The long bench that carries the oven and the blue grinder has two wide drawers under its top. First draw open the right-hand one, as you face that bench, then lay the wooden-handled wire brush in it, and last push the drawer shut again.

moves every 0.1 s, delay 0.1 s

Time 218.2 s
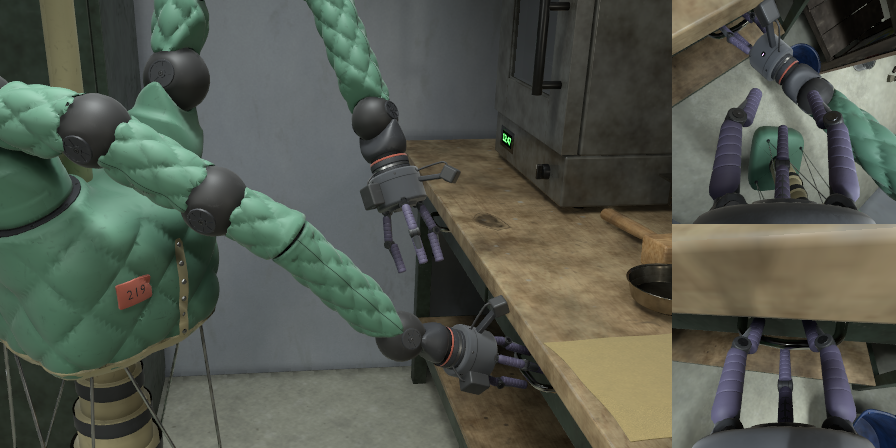C520 R580661515589537525540459418050e456584500 L534616523529583453497451413060e477496588

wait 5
R497497500
hold
hold
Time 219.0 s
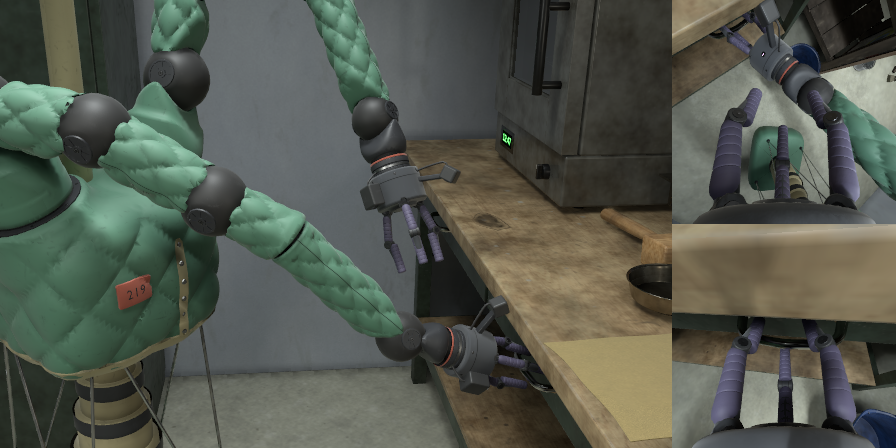C520 R580661515589537525540459418050e456583500 L535616523529583453497451413060e477496588

hold
R495496500
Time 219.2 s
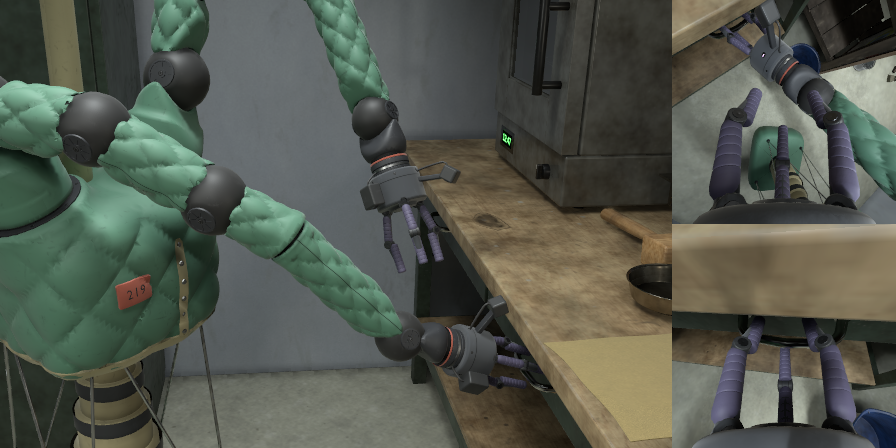C520 R579661515589537525540459418050e456583500 L534616523529583453497451413060e477496588

R491494498
R479490495e499474486
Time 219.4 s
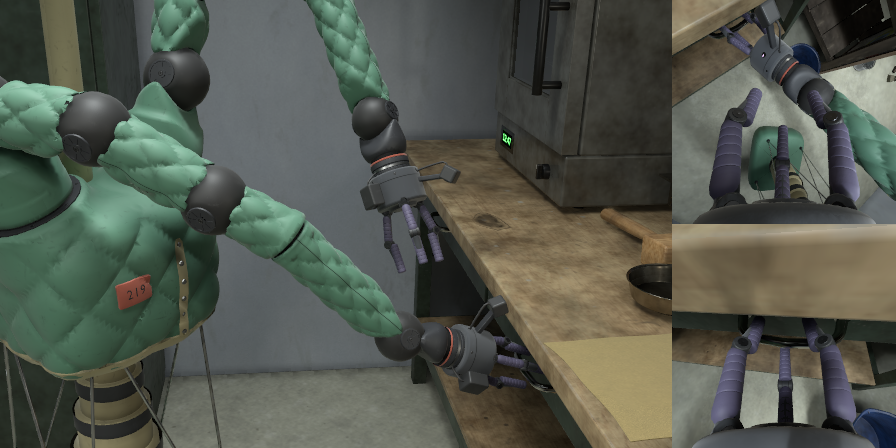C520 R579661515589537525540459418050e456582499 L535616523529583453497451413060e477496588

R467485491
R459481489
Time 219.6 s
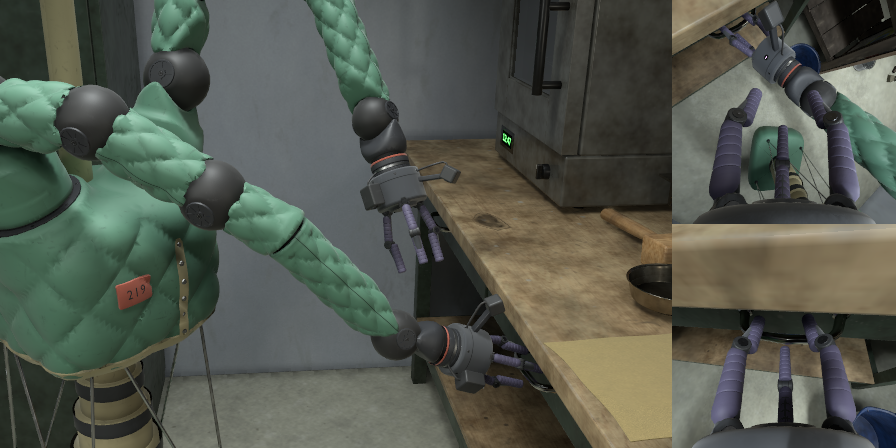C520 R576660514589537525540459418050e456576496 L535616523529583453497451413060e477496588

R457480489
R466484491
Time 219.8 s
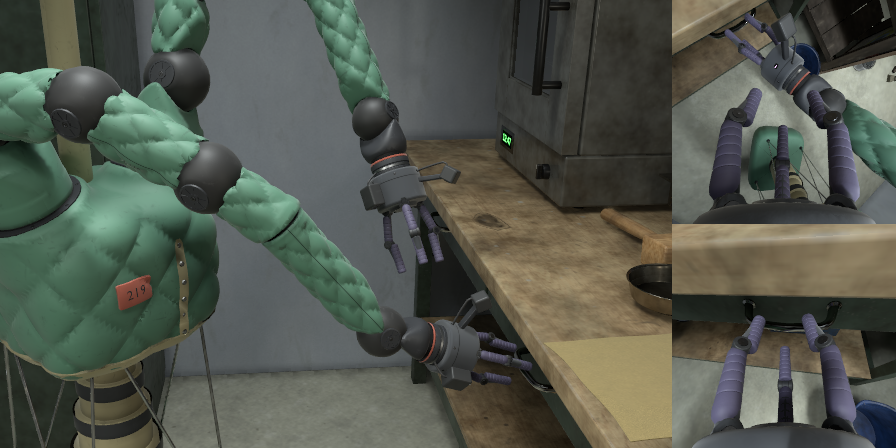C520 R569656512590537524540459418050e454568492 L534616523529583453497451413060e477496588

R477490495
R488495497
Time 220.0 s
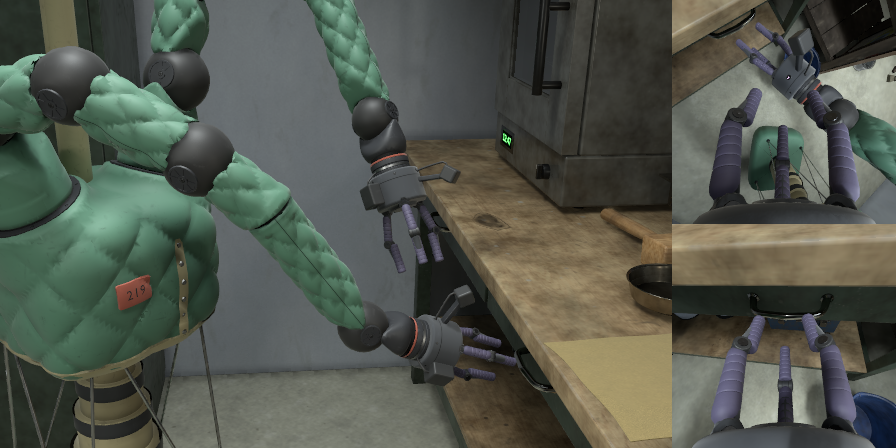C520 R563654511590537524540459418050e452563490 L534616523529583453497451413060e477496588

R495497499
hold
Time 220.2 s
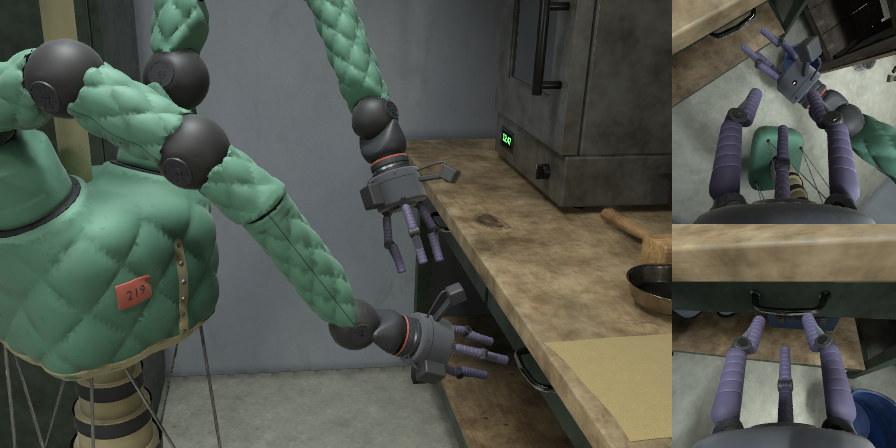C520 R562654510589537524540459418050e452563489 L534616523529583453497451413060e477496588

hold
hold
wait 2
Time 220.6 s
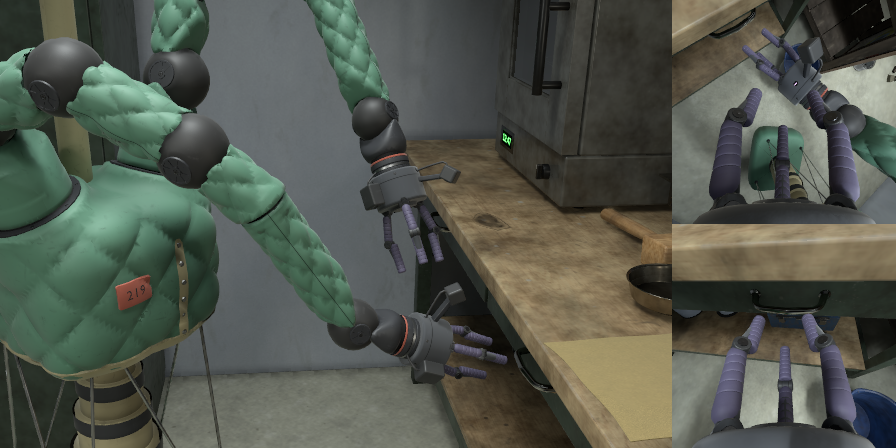C520 R561654510589537525540459418050e452562489 L534616523529583453497451413060e477496588

R500498500
hold
hold
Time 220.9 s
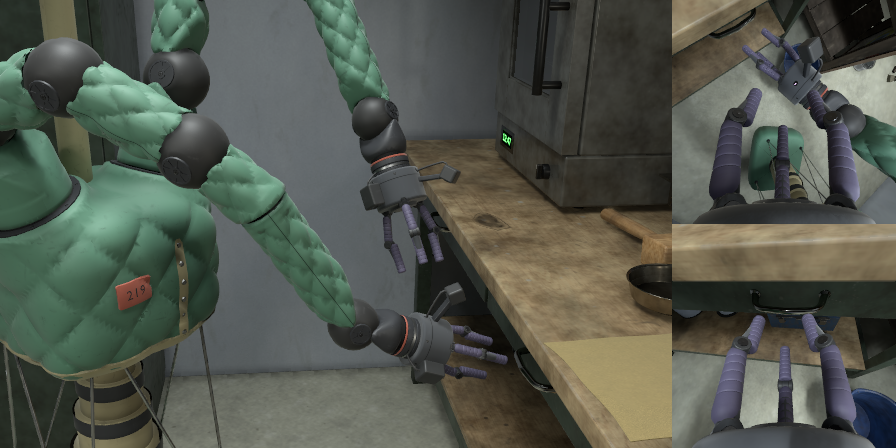C520 R562653510589537525540459418050e452563489 L534616523529583453497451413060e477496588

hold
hold
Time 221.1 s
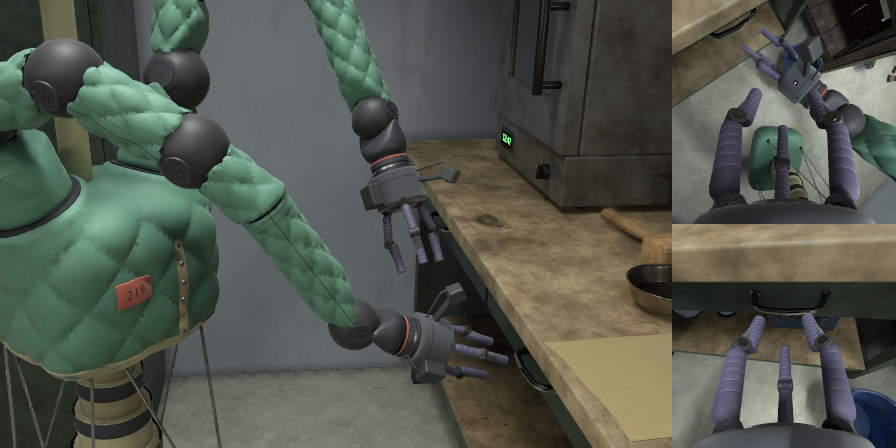C520 R562654510589537525540459418050e452563489 L535616523529583453497451413060e477496588

hold
hold
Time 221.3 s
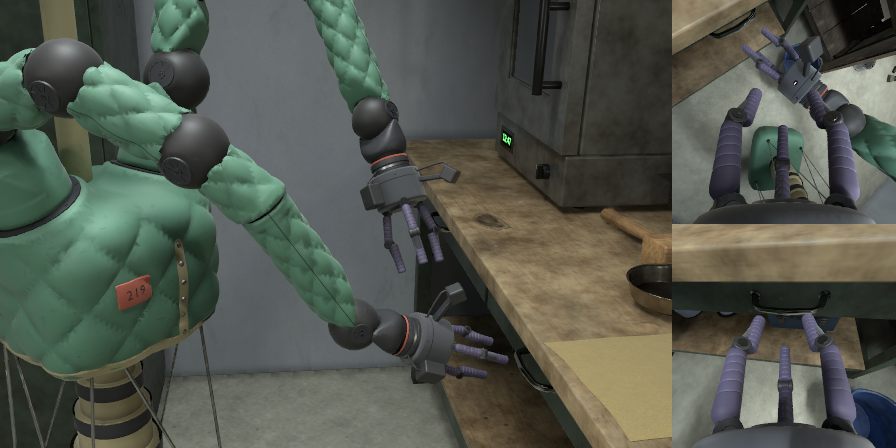C520 R562654510589537525540459418050e452563489 L535616523529583453497451413060e477496588

hold
hold
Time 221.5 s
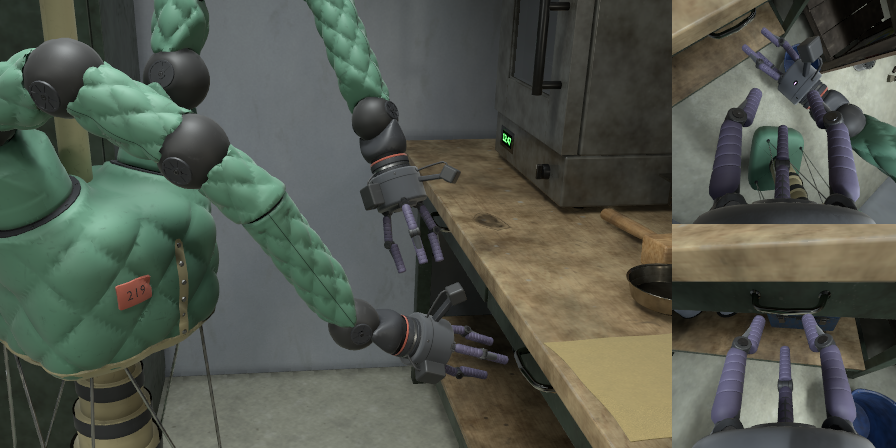C520 R562654510589537525540459418050e452563489 L535616523529583453497451413060e477496588

hold
hold
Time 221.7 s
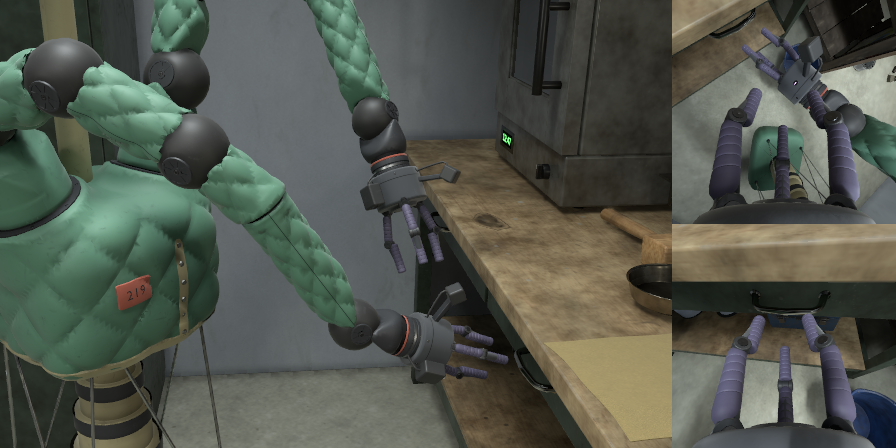C520 R562654510589537525540459418050e452563489 L535616523529583453497451413060e477496588

done
